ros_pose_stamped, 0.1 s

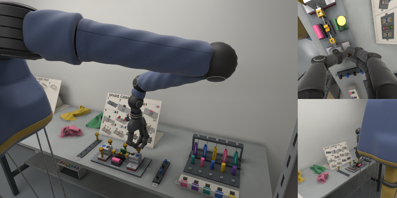R 489 -342 904, 0 1 -100, 93 -38 -1, 0, tips 0 -9 172, 15 6 174, -15 17 177. Base. Camera -276 -783 1543, 83 40 -38, 42 -91 -3
pose: {position: {x: 0.4892, y: -0.3421, z: 0.9043}, orientation: {x: -0.830, y: -0.557, z: -0.002, w: 0.005}}
gripper: {position: 0.0000}
thumb: {thumb_x: 0.0000, thumb_y: -0.0093, thumb_z: 0.1717}
index: {index_x: 0.0152, index_y: 0.0062, index_z: 0.1739}
middle: {middle_x: -0.0152, middle_y: 0.0173, middle_z: 0.1770}
base: {forward: 0.0000, left: 0.0000, turn_left: 0.000}

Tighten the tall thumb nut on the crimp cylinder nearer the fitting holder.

pose: {position: {x: 0.4871, y: -0.3476, z: 0.9060}, orientation: {x: -0.830, y: -0.557, z: -0.001, w: 0.000}}
gripper: {position: 0.0321}
thumb: {thumb_x: 0.0000, thumb_y: -0.0303, thumb_z: 0.1767}
index: {index_x: 0.0152, index_y: 0.0292, index_z: 0.1779}
middle: {middle_x: -0.0152, middle_y: 0.0263, middle_z: 0.1780}
base: {forward: -0.0002, left: 0.0001, turn_left: 0.000}
